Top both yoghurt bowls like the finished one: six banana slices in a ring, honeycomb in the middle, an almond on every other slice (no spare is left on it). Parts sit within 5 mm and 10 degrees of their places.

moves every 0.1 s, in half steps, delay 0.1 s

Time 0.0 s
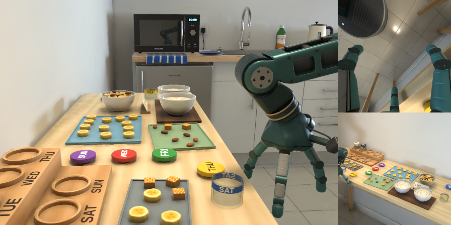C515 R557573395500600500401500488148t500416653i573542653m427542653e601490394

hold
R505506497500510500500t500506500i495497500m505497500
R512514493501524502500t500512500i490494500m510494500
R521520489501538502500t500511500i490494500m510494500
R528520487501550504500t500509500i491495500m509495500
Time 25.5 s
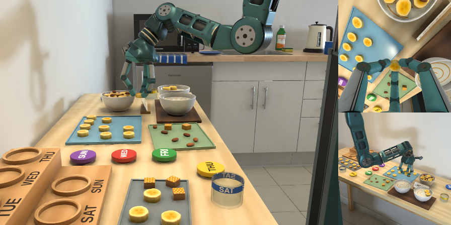C515 R480543494491599494598510517023t500480652i517510652m482510652e554501463

R547476605488544505500
R549482606488544505500
R550488606486544505500
R550496602486542505500
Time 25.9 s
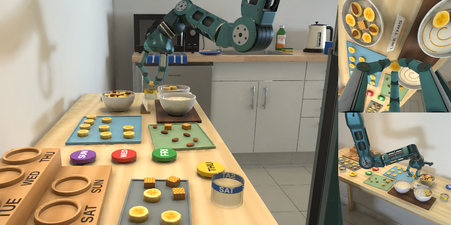C515 R490539516483598489598515484023t500480652i517510652m482510652e556500468

R545502595487540503500
R536510576489532503500
R526514557493524502500
R515510531498512499500
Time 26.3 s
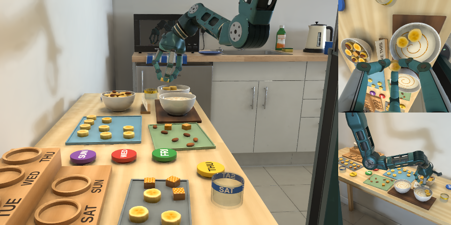C515 R498539534477596484589515458023t500480652i517510652m482510652e556499477

R504504509500504500500
hold
hold
hold
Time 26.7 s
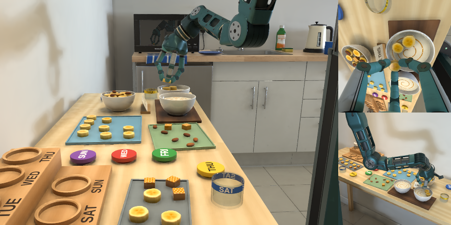C515 R499540537476596484588515454023t500480652i517510652m482510652e556498478

hold
R500516500
R498530499501500498500
R498534499
R500526500
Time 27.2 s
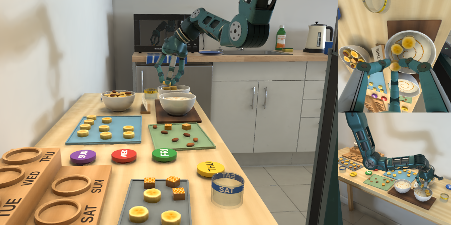C515 R499544537476596484588514455023t500480652i517510652m482510652e556498478

R500518500
R500510500i497498499m503497499
Rt500501500i499499500m501499500
Rt500499500i501500500m499500500
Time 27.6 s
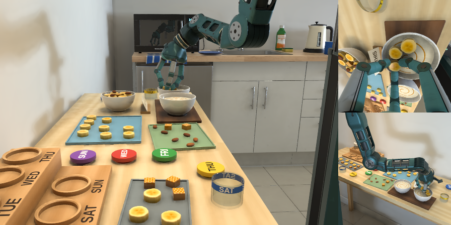C515 R499548537477596485588514455023t500480652i517510652m482510652e556498478

R500500500t500498500i501501500m499501500
Rt500498500i502501500m498501500
Rt500498500m498501500
Rt500498500i502501500
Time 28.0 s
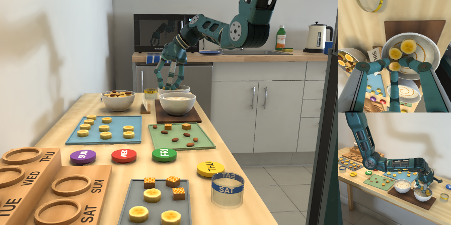C515 R499548537477596485588514455026t500478652i518511653m481511652e556498478

Rt500498500i502501500
R500496500t500498500i503502500m499501500
R500482500t500497500m498501500
R497468497i502501500m498501500
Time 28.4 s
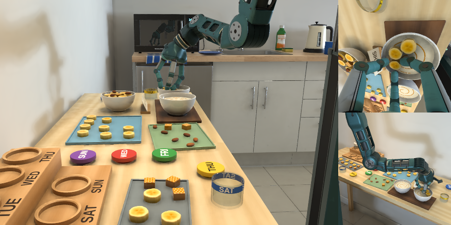C515 R499548537477596485588514455031t500476652i521512653m479512652e556498478

R479464478502496499500t500498500i502501500m497501500
R459468452505488495500
R442478429510484494500t500499500
R429488415510482492500
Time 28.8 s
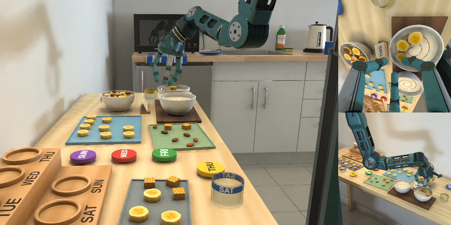C515 R495541532478597486590514458036t500473653i523513653m477513652e555499476

R425498410511480490500
R423506409511478490500
R424512412508480492500
R424516412508480492500
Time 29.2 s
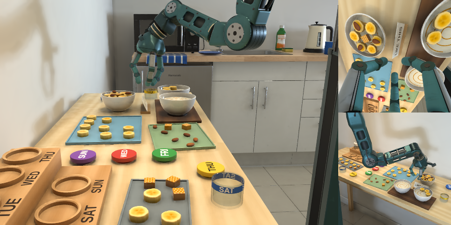C515 R480540514487599491596510472037t500473653i523513653m476514652e551499470

R426522412508480492500
R426530414508480492500
R432538420506480491500
R438542428506482493500
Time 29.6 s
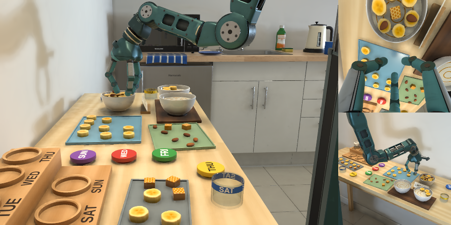C515 R465545496494600496599505487037t500473653i523513653m476514652e544498466

R454542446505484495500
R468538463503488495500
R484524481
hold
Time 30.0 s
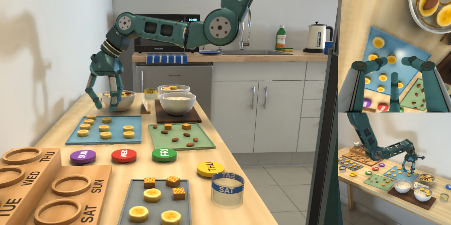C515 R455554484500600500600500499037t500473653i523513653m476514652e535496464

hold
hold
hold
R498514499
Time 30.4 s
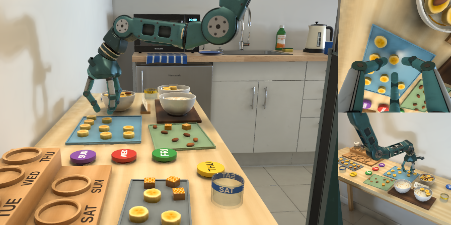C515 R454555483500600500600500499037t500473653i523513653m476514652e535495464

R498530499
R498534499
R500528500t500502500i499499500m502499500
R500518500t500503499i496497498m503498499
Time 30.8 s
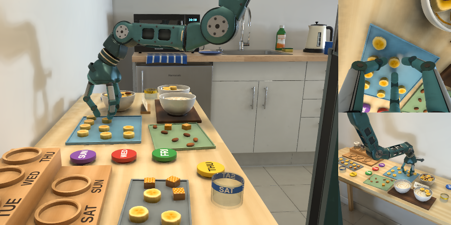C515 R454559483501600500600499499037t500473653i523513653m476514652e534495464

R500510500t500502500i498499500m501499500
R500504500t500505500i496498500m503498500
hold
Rt500505500i496498500m503498500
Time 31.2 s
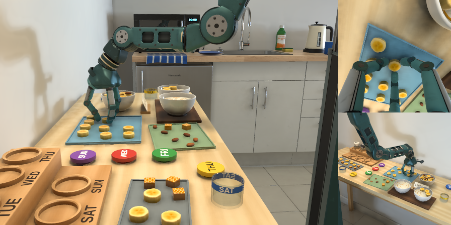C515 R453562483500600500600500499032t500476652i521512652m478512652e534495465

Rt500505500i496498500m504498500
Rt500500501i499500500
Rt500502499i496498498m503498499
Rt500504498i494497497m505497498
R500498500t500504498i496497498m503498498
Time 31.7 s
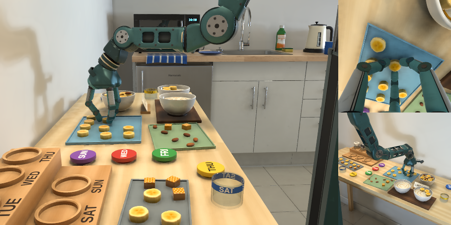C515 R454562483500600500600500499026t500479653i518511653m481511653e534495464

R500484500
R501466502500498500500
R516450517498494501500
R534440534492490500500
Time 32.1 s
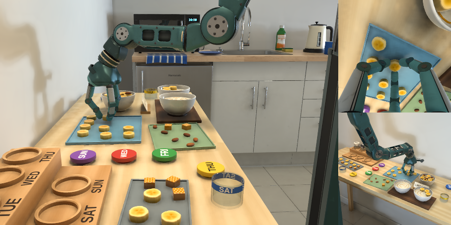C515 R454559483500600500600500500025t500480652i518510652m481511652e534495464

R556440556488486499500
R570444570485482500500m504498498
R580452581485480500500i495497498
R583460584485480500500m504497498
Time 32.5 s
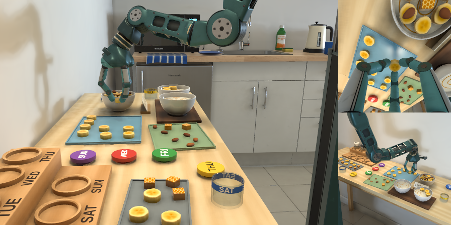C515 R464547493500600493600501509024t500480652i518510652m481511652e540497469

R585468585485482500500
R585474585485482500500t500504498
R587482587485482500500
R587488587485482500500
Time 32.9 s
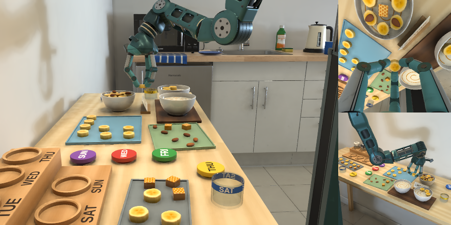C515 R482539510500598483597504522024t500480652i517510652m481511652e544496478

R583494584485482502500
R577502578487482503500
R562510562489486501500
R546514545494490500500
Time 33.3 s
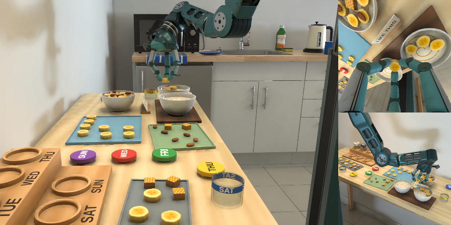C515 R500538527501596473594509534024t500481652i517510652m481511652e547491492

R524510525
R508504508500498500500
hold
hold
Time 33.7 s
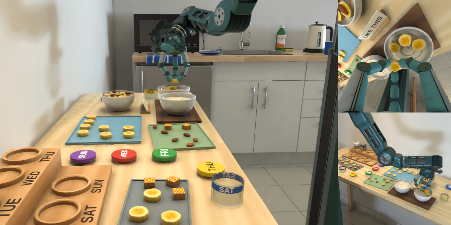C515 R506540534502595469592511538024t500481652i517510652m481511652e548488498

R498516499t500502500i497499499m503498499
R498532499
R499534498t500502499
R500526500
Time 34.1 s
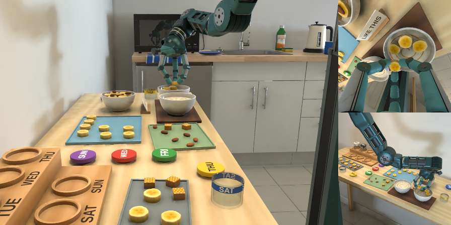C515 R506543533502595469592511538024t500480652i517510652m481511652e548488498

R500518500
R500510500t500502499i498499499m502498499
Rt500501500i499500500m501499500
Rt500499500i501500500m499500500
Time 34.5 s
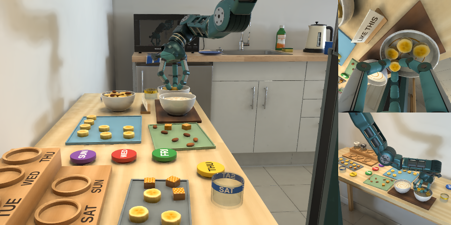C515 R506547533502595469592511538024t500480652i517510652m481511652e548488498

Ri501501500m499501500
Rt500498500i502501500m498501500
Rt500497500i502501500m498501500
Rt500497500i502501500
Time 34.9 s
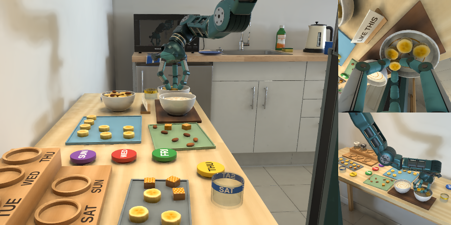C515 R506548533502595470592511538028t500479652i519511652m479512652e548488498

Rt500497500i502501500
R500498500t500497500i503502500m499501500
R500484500
R497468495t500498500m498501500
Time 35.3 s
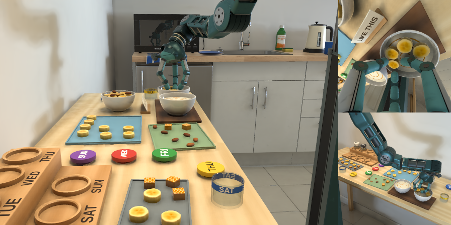C515 R506547533502595470592511538034t500475652i522513653m478513652e548488498

R485464469502500499500
R471470437506502500500t500499500
R459482404510502501500
R451490388515502500500i501500500
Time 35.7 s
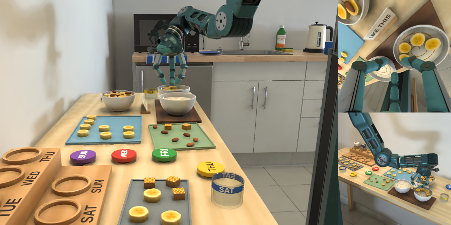C515 R502541525502596473592509538037t500473652i523513653m477514652e548491492

R447500378515500500500
R447508380514502502500
R448514383512502501500
R448518385512502501500
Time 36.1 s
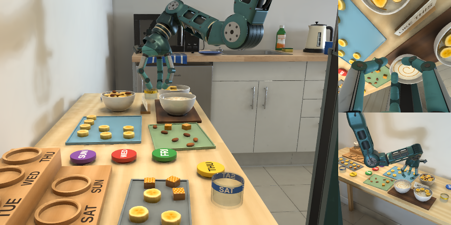C515 R491541501502599484593505538037t500473652i524514653m476514652e551499473

R448524385514502502500
R448528385514502502500
R450534392512502503500
R455540403512500503500
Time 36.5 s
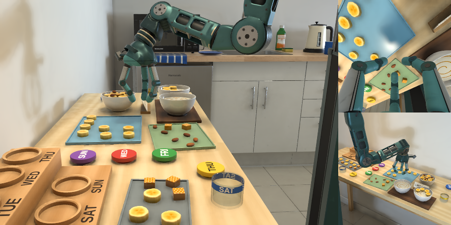C515 R480546477501600494593501537037t500473652i524514653m476514652e554501461

R466542425510500503500
R477536446506502502500
R487522472504502501500
hold
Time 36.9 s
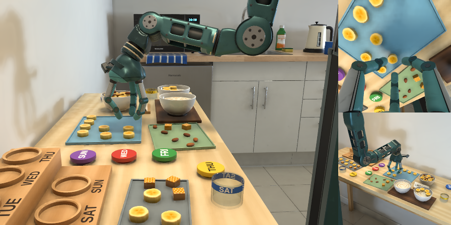C515 R473554463501600500593499536037t500473652i524514653m476514652e554501457

hold
hold
hold
R500516500
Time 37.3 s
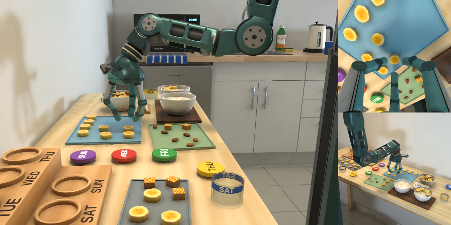C515 R473554462500600500593500536037t500473652i524514653m476514652e554501457

R500532500
R500536500
R500528500t500502500i498499500m502499500
R500518500t500503499i495497498m504498499
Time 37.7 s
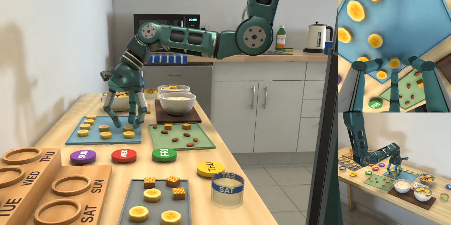C515 R473560462501600500593499536037t500473652i524514653m476514652e554501457

R500510500t500502500i498499500m501499500
Rt500504500i496498500m504498500
hold
Rt500504500i496498500m504498500
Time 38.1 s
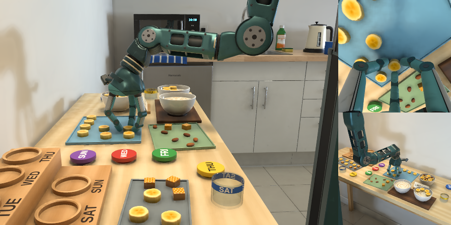C515 R473562462500600500593500536030t500477652i520512652m480512652e554501457

Rt500504500i496498500m504498500
Rt500504500m504498500
Rt500502499i496498498m504498498
Rt500503498i495497497m505497497
R500498500
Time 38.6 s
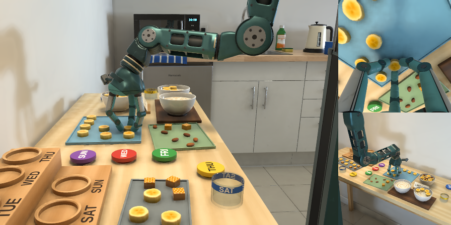C515 R473562462500600500593500536024t500479653i518510653m482510652e554501457

R500484500
R503466503498502499500
R511452521499508498500
R521444545497518495500
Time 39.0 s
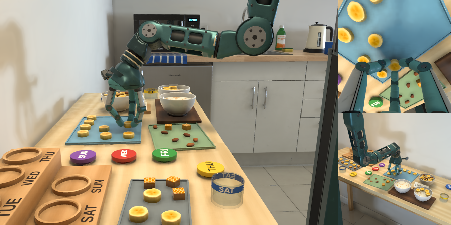C515 R473557463500600500594500535023t500480652i517510652m483510652e554501457

R535442569496526491500
R545446588497530489500
R550454600497532489500
R551460605497532487500
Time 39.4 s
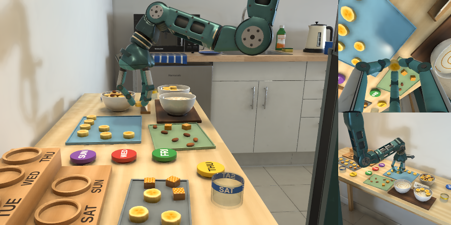C515 R481546478506600497598495517023t500480652i517510652m483510652e555501459

R552466607499532487500
R552472607500532485500
R554478607500532485500
R554482609502532486500
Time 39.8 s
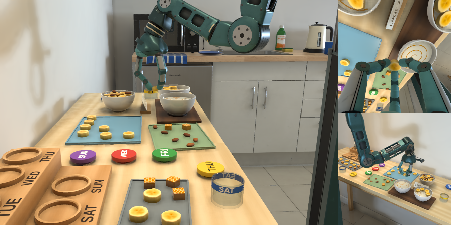C515 R492539500513599493599486494023t500480652i517510652m483510652e553501464

R554488609502532486500
R554494609502532486500
R553502605504530486500
R549508596504526486500
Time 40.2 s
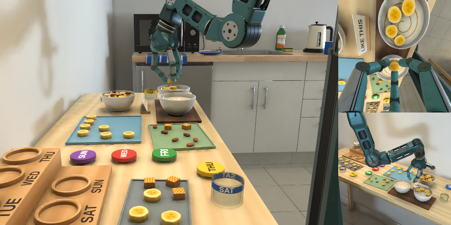C515 R504537522520597489593477472023t500480652i517510652m483510652e550498474

R539516579503522488500
R528518557504516493500
R515514529503510495500
hold
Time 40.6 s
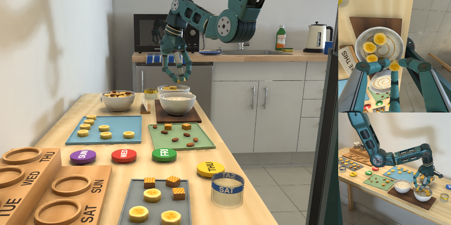C515 R512540537525596487586472458023t500480652i517510652m483510652e548495483

hold
hold
R500500500
R499502502i497497499m503498499
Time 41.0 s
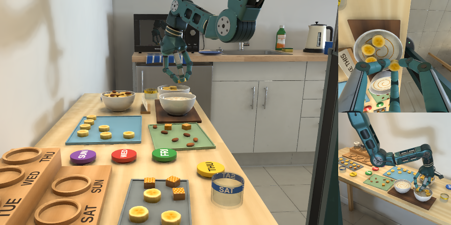C515 R512540537526596487586471457023t500480652i517510652m483510652e548495483

R499516502
R500530500
R501534498i497497498m503497499
R501526498i496497498m503497499
